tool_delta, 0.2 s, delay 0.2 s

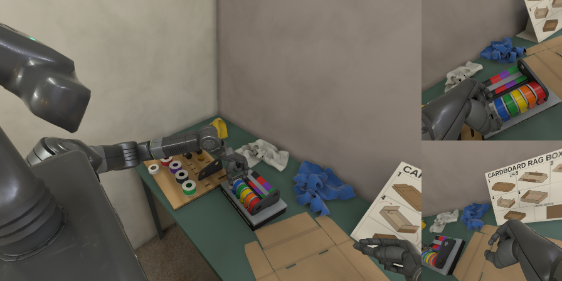R 356 532 274, -52 62 59, 84 26 47, 3, tips 15 33 124, 16 60 125, 6 44 74, -10 40 66, -21 39 60. L 89 638 600, 6 96 -27, -86 -9 -50, 33, tips 15 -14 125, 15 -80 126, 7 -43 70, -10 -41 62, -22 -40 56. Base. Camera 741, -2 60 80, 100 3 0

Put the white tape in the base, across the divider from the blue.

R500500500t500499500i500500500m500500500r500500500l500500499 L503502480500500500502t500501500i500499500m500500503r500500504l501501503 B500500500
